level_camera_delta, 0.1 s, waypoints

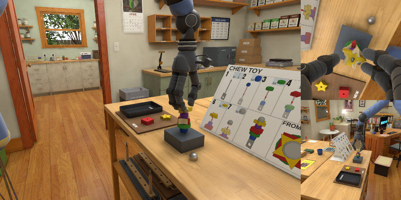R 119 197 634, 0 100 0, -72 0 -69, 41, tips 0 -32 177, 15 31 178, -15 31 178. Base. Camera 354, -1 28 96, 100 2 0

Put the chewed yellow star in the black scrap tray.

R500507500500500500492t500505500i500495500m500495500 B500500499
